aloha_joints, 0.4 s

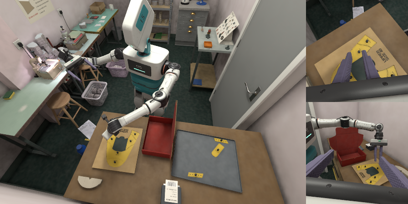R joints 28 60 15 99 -44 94 -39, 392 -278 428, 14 96 -23, 98 -16 -10, 128. L joints 94 11 -99 41 -54 76 -69, 614 22 186, -5 -48 -88, -100 10 0, 29. Torso joints 384. Base. Camera 843 507 1078, -54 -31 -79, -48 88 -2
[1.634, 0.186, -1.731, 0.723, -0.951, 1.325, -1.212, 0.22, 0.485, 1.039, 0.259, 1.726, -0.773, 1.632, -0.676, 1.00, 0.384, 0.000, 0.000, 0.000]

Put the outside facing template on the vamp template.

[1.758, 0.261, -1.765, 0.637, -0.888, 1.451, -1.203, 0.22, 0.488, 1.041, 0.258, 1.725, -0.772, 1.633, -0.675, 1.00, 0.383, 0.000, 0.000, 0.000]
